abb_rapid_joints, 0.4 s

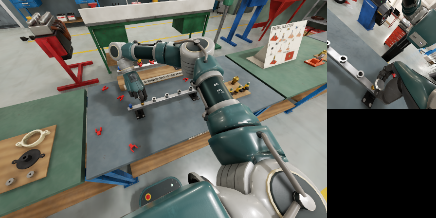R joints 96 17 -104 64 124 -111 -139, 527 -68 131, -1 -1 -100, -99 -14 1, 26, tips 15 23 124, 24 64 125, 5 64 125, -10 43 56, -22 42 51. Torso joints 720. Base. Camera 123 -29 552, 55 -22 -80, -37 -93 0
MoveAbsJ [96.2,17.2,-104.2,64.3,123.6,-111.3,-139.4], vmax, fine, tool0;
g_MoveTo 25.5;
Set_thumb [15.2,23.4,124.2];
Set_index [24.4,63.8,125.5];
Set_middle [5.4,64.0,125.0];
Set_ring [-10.5,42.6,55.8];
Set_little [-21.9,42.0,51.0];
Set_torso [719.9];
Set_base [0.0,0.0,0.0];

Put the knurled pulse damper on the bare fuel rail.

MoveAbsJ [95.9,17.1,-104.2,64.4,123.0,-110.9,-139.4], vmax, fine, tool0;
g_MoveTo 10.9;
Set_thumb [16.2,43.4,119.2];
Set_index [22.4,52.8,122.5];
Set_middle [6.4,56.0,122.0];
Set_ring [-10.5,43.6,55.8];
Set_little [-21.2,41.1,51.8];
